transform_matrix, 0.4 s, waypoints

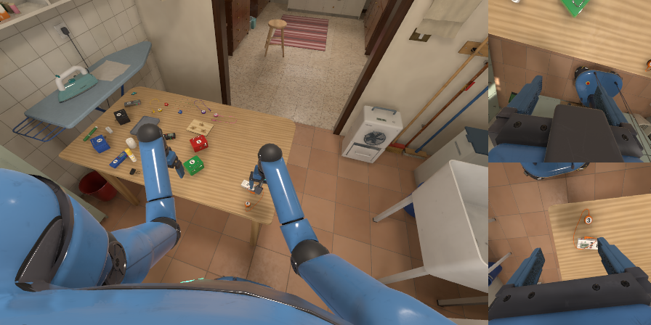R 511 33 205, 0 0 -100, 0 100 0, 94. L 475 429 236, 0 0 -100, 0 -100 0, 94. Base. Camera 102 21 946, 57 14 -81, 24 -97 0
right matrix: -1.000 -0.001 0.001 0.511 -0.001 1.000 -0.002 0.033 -0.001 -0.002 -1.000 0.205; gripper: 0.094
left matrix: 1.000 0.000 -0.001 0.475 0.000 -1.000 -0.002 0.429 -0.001 0.002 -1.000 0.236; gripper: 0.094
base: 0.000 0.000 0.000

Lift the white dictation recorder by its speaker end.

right matrix: -1.000 -0.001 0.002 0.511 -0.001 1.000 0.000 0.031 -0.002 0.000 -1.000 0.205
left matrix: 1.000 0.000 0.000 0.475 0.000 -1.000 0.000 0.427 0.000 0.000 -1.000 0.237
base: 0.003 0.024 -0.021
